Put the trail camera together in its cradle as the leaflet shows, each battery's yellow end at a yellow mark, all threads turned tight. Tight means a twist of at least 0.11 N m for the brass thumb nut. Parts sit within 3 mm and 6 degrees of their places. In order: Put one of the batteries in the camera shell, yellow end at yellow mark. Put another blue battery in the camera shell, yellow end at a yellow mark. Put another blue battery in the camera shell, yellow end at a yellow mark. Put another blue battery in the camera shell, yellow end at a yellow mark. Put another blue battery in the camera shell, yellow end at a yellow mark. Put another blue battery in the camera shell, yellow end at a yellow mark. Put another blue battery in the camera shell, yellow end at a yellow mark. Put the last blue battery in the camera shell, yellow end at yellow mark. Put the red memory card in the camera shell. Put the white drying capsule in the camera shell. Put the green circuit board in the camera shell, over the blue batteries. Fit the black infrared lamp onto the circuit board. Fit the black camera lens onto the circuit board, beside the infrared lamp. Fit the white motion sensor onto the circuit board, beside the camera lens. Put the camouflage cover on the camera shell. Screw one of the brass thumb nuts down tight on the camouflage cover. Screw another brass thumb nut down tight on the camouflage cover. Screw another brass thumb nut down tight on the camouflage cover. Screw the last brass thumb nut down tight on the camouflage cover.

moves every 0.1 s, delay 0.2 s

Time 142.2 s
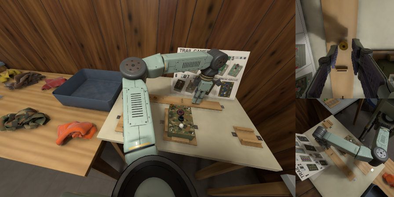C546 R574608359500600499483499401027e488550333

R500506501
R499511502501500501500
R499514501
R500513500500500500500
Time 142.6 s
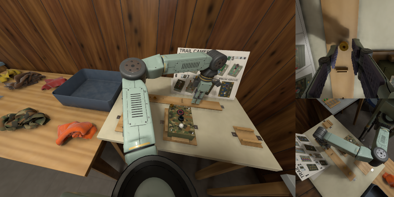C546 R574610359500600500483500401027e488551333

R500510500
R500506500500500500487
hold
hold
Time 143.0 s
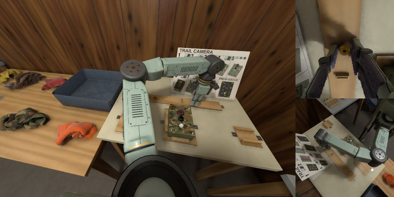C546 R574615359500600500483500401027e488553333

hold
R500498500500499500500
R500491500500497500500
R499481499500492500494
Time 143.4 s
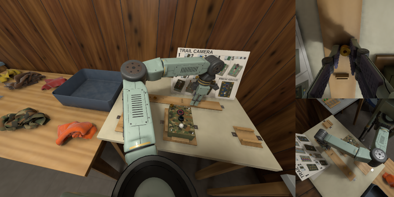C546 R574615359499600500483500401018e488553334

R497468492500477500500
R493458482500461500500e491481492
R488457470500452500500e484483490
R484462460500449500500e480487490
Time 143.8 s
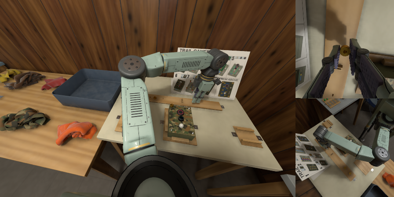C546 R573605357500600500507500400018e487549332

R481470454499449500500e478481485
R480476451499448500500e478484486
R480480451499450501500e479485485
R480481450499450500500e481488486
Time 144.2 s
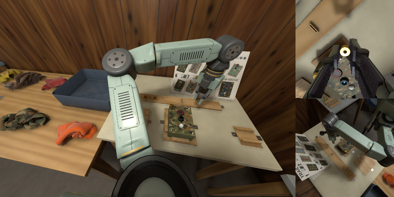C546 R567590339500600501573501431018e479541327

R480482450498450500500e481487484
R479484449498449500500e482491487
R480496451498450501500e487506497
R481511454499451501500e488510500
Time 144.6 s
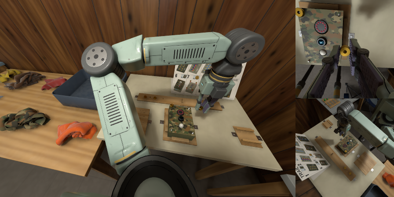C546 R558582318501600501600499499018e470535320

R487520468499460500500e492512502
R494522485499474500500e495509503
R498518496498487500500e498506502
R500511499499495500500e499503501
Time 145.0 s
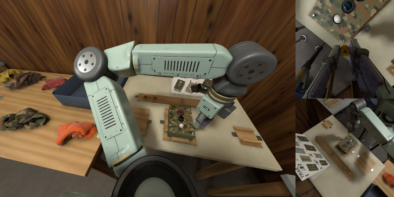C545 R552586302500600501581499559018e464537318

R500505499
hold
hold
R500504501
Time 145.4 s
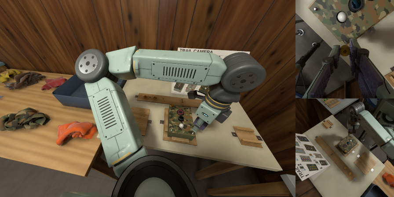C546 R552591301500600500576500565018e464539319

R500509501
R500516500
R500520500
R500518500
R500513500
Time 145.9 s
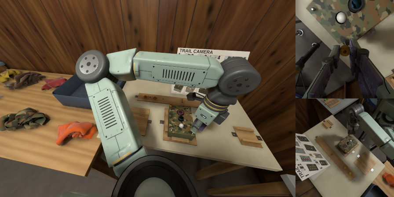C546 R552594302500600500576500565018e464540319

R500508499
R500505500500504500500
R500502500500525500500e503518510
R500500500500547500500
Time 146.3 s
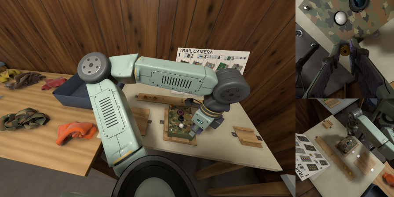C546 R552601301500600500576500565018e464542320

R500500500500559500500
R500500500500561500500
R500500500500562500500e506520509
R500500500500560500500e501503501
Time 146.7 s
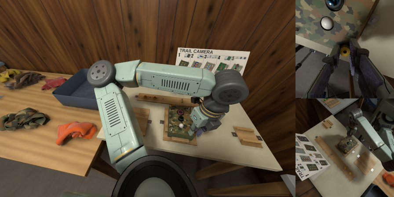C546 R552601301500600500599500514018e466551325

R500500500500560501500e500498500
R500500500500560501500e501501501
R500500500500561500500e500498499
R500500500499562500500e499498499
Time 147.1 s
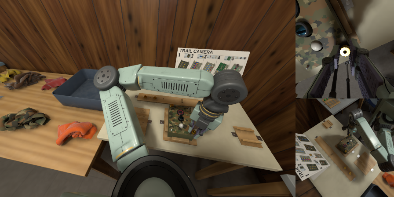C546 R552601302500600501572500431018e467556328

R500500500500561500500e501503501
R500500499500561500500e501503501
R500500499500561500500e500498499
R500500499500561501500e500500501
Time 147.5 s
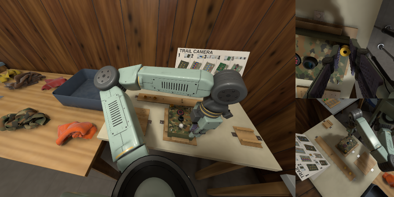C546 R552601302500600500491500400018e467557328

R500500499500562501500e501500501
R500500499499561501500e499498500
R499500499499562500500e499498498
R499500500500561500500e500502500
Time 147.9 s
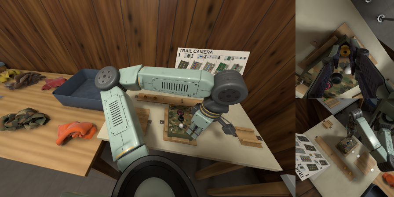C546 R552601302500600501417500444018e467557328

R499500500500560500500e500499499
R499500500500561501500e500499500
R499500500500562501500e501501501
R499500500500561501500e501500501
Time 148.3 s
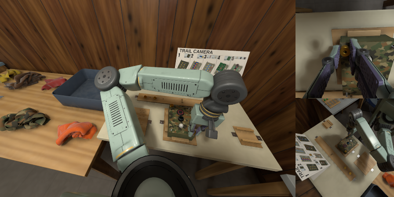C546 R552601302500600500405500530018e467556328

R499500500500561500500e504511504
R499500500500557500500
R499500500500537500500
R500500500500514501500
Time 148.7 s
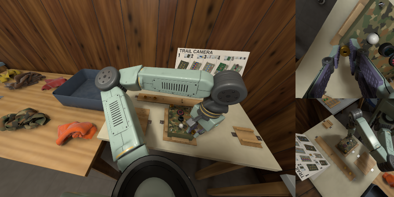C546 R552602302500600500464500593018e468558329

hold
R500500500500500500500
R499500500500496500510
R499500500500475500508
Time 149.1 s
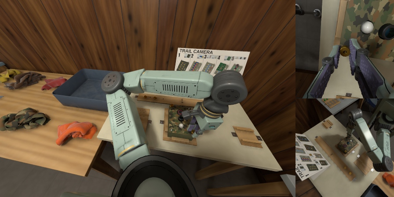C546 R552601301499600500496500600018e470563331

R500500500500452500500e489472489
R500499500500442500500
R500499501500439500500
R500500500500439499500
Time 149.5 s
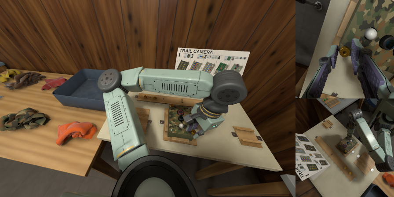C546 R552601301500600500462500593026e468558328

R500500500500438499500e494479488
R500500500500439500500e498490495
R501500500500440500500e499494497
R500500500500440500500e499498499
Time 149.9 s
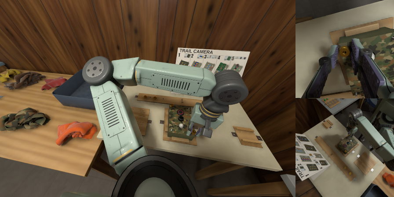C546 R552601301500600500404500528026e464545322

R500499500500439500500e500504502
R500500500500439500500e500502501
R500501500501439500500e499497498
R500500500501438500500e499498499
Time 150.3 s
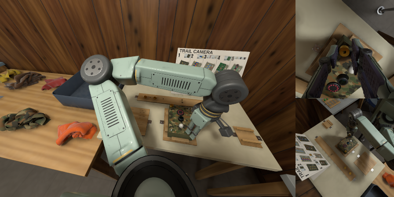C546 R552601301499600500418499443026e464544322

R500500500500438500500e500504502
R500500501500438500500e500503502
R500500500500439500500e500501501
R500499500500439500500e500500500
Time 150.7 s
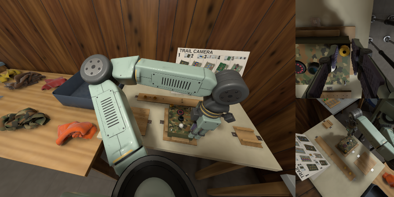C546 R552601301500600500494500400026e464544322

R500500500500440500500e500501500
R500500500501438500500e500498499
R500500500501438500500e500500500
R500500500500439500500e500500500
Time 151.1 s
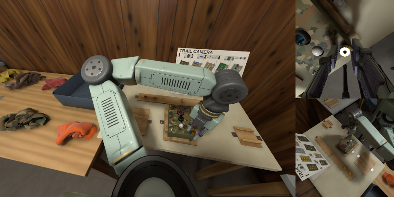C546 R552601302500600500574500432026e464545322

R500500500500440500500e500502501
R500500500500439500500e500499500
R500500500500443500488e499498499
R500500500500465500500
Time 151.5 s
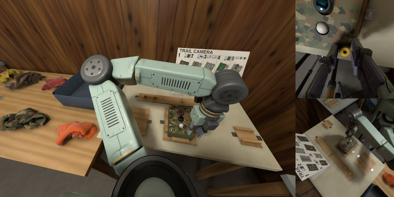C546 R552601302500600500599500516026e464544322

R500500500500492500500
R500500500500524500500
R500500500500549500500e507530516
R500500500500560500500
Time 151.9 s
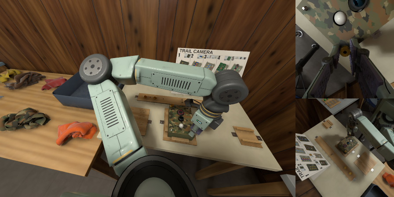C546 R552601302500600500578500563019e464543321

R500500500500560500494e507524511
R500500500500561500500e504512505
R500500499500561500500e502503501
R500500499500561500500e500498499
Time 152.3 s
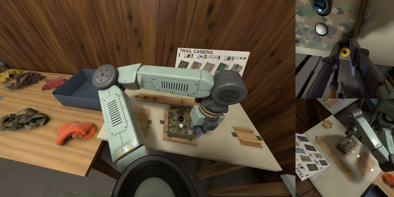C546 R552601302500600500599500489018e467555327

R500500499500561500500e501501500
R500500500499562501500e501503502
R500500500499562501500e500498500
R500500499500561500500e499498499
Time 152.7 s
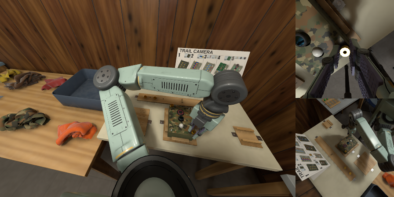C546 R552601302500600501555500416018e467556327

R500500499500562500500e500502501
R499500500500562500500e500501500
R499500500500562500500e499499499
R499500500500561500500e500501500
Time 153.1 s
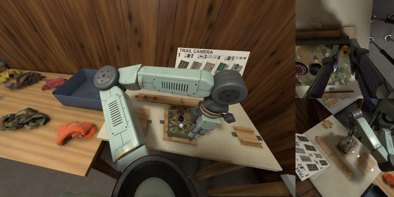C546 R552601302500600500468500405018e467556328

R499500500500561501500e501499500
R499500500500561501500e500497499
R499500500500562501500e501499500
R499500500500562500500e501501500
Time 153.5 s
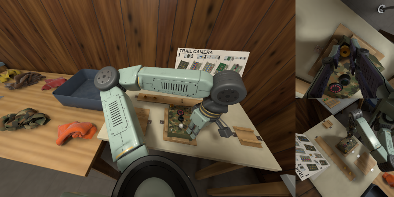C546 R552602301500600500406500466018e467556328

R499500500500560500500e500499499
R499500500500562500500e500499499
R500500500500561500500e502502501
R500500500500561500500
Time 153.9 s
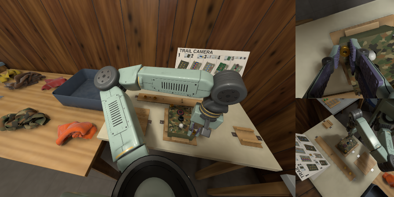C546 R552601301500600500415500552018e467556327

R500500500500558500500
R500500500500536500500
hold
R500500500500502500500
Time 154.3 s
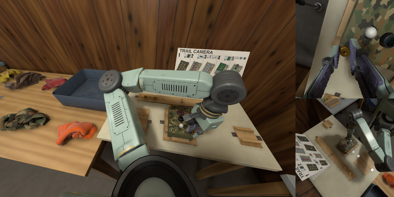C546 R552602301500600500487500599018e469563330

hold
R500500500500496500510
R500500500500475500508e494483494
R500500500500452500500
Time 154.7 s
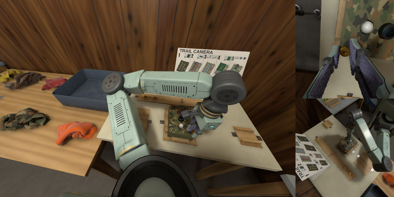C546 R552602301500600500498500600018e470565331

R499499500500442500500
R500500500500440500500
R500500500500438500500e490463482
R500499500500440500500e493473486
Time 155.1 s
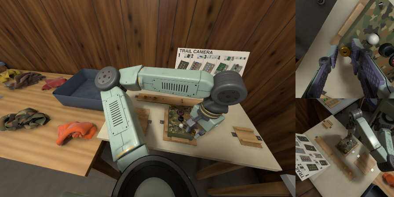C546 R552602301500600500445500583026e467555327

R500499500500439499500e496486491
R500500500500438499500e498498498
R500500501500440500500e500504502
R500500500500439500500e501504502
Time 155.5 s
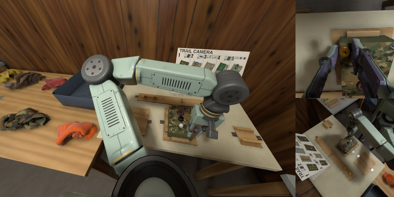C546 R552601301500600500400499508026e464544322

R500500500500438500500e499498499
R500500500500438500500e499498499
R500500500501438500500e500503502
R500500500501439500500e500504502
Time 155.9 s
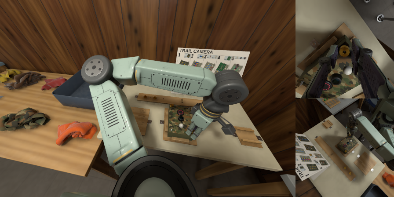C546 R552601301500600500431500428026e464544322

R500500500500440500500e499497498
R500500500500439500500e499496498
R500500500500439500500e500503502
R500500500500439500500e500504502
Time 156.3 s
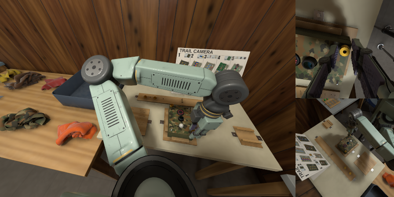C546 R552601301499600500515500401026e464544322

R500500500500439500500e499498499
R500500500501438500500e500497499
R500500500501439500500e501502501
R500500500500440500500e501503501
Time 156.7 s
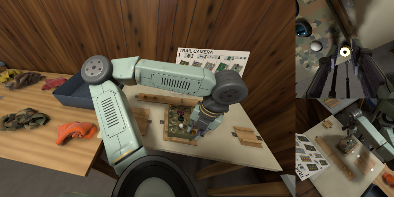C546 R552601301500600500586500449026e464544322

R500500500500439500500e499495497
R500500500500442500488e499497498
R500500500500465500500e500503502
R500500500500492500500
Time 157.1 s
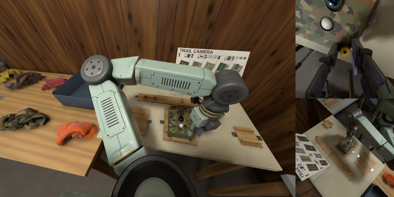C546 R552601301500600500593500536026e464543321

R500500500500524500500
R500500500500549500500e507530515
R500500500500559500500
R500500500500562500494e506522510
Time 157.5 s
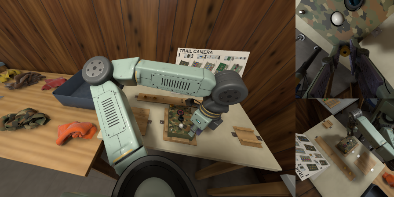C546 R552602302500600500586500550018e464547323

R500500500500560500500e502505502
R500500500500561500500e501503501
R500500500500562500500e500501500
R500500499500562500500e500498499
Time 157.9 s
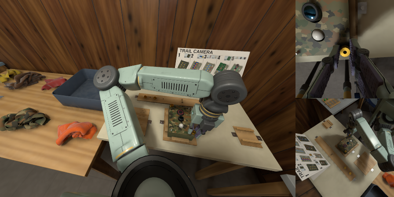C546 R552602302500600500594500467018e467556327

R500500499500561501500e501500501
R500500499500561501500e501500501
R500500499499560500500e499498499
R499500500499561500500e499500499
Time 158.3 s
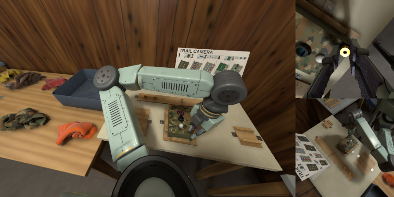C546 R552601302500600501531501405018e467556327

R499500500500561500500e500502500
R499500500500561500500e500499499
R499500500500561501500e500498500
R499500500500562501500e502501501
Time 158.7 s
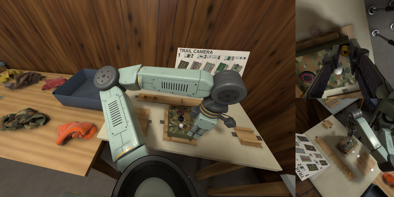C546 R552601302500600500446500416018e467556327

R499500500500562501500e500499500
R499500500500561500500e499497498
R499500500500561500500e500501500
R499500500500562501500e501501501
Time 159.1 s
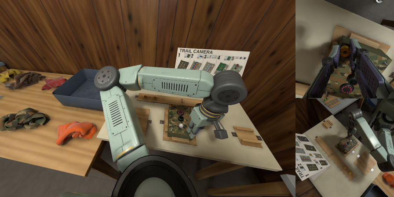C546 R552602301500600500400500490018e467556327

R499500500500560501500e500498500
R500500500500560500500e502505502
R500500500500560500500
R500500501500558500500
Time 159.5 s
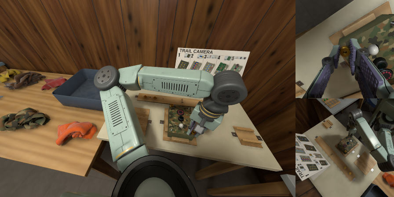C546 R552602301500600500431500572018e467556327

R500500501500537500500
R500500500500514500500
hold
hold
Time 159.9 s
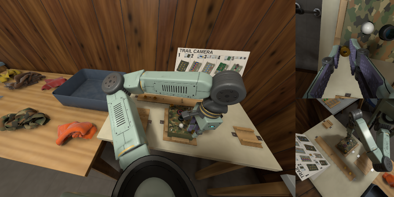C546 R552602301500600500498500600018e470565331

R500500500500475500510e494483494
R500500500500450500508
R500499500500440500500
R500499500500439500500
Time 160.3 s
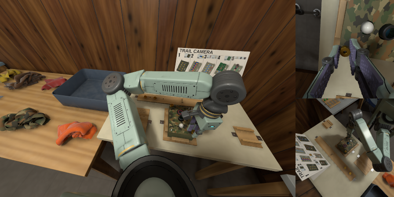C546 R552602301500600500487500599019e469563330

R500500500500439500500e490464483
R500500500500438499500e491469484
R500500500500438499500e495485491
R500500500500440499500e498500499
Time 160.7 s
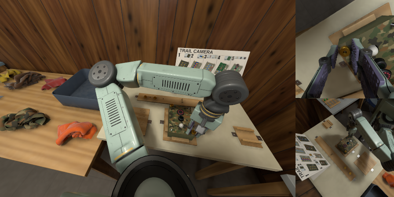C546 R552602301499600500415499553026e465548324

R500500500500438500500e500504502
R500500500500438500500e500499500
R500500500500439500500e499496498
R500500500500439500500e499498499
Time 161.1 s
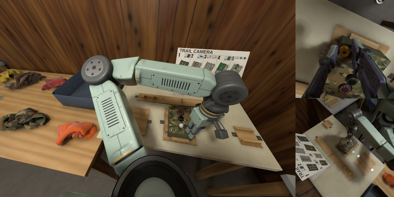C546 R552602301500600500406500465026e464545322

R500500500500439500500e500504502
R500500500500439500500e499502501
R500500500500438500500e499498499
R500500500501439500500e499499500
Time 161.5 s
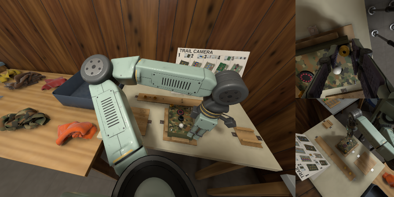C546 R552602301499600500468500405026e464544322

R500500500501438500500e500504502
R500500500500439500500e499501500
R500500500500438500500e499496498
R500500500500440500500e499499500
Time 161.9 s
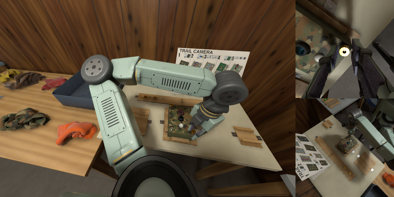C546 R552602302500600500553501416026e464544322

R500500500500438500500e500505503
R500500500500439500500e500502501
R500500500501439500500e500496498
R500500500501443500488e498487493
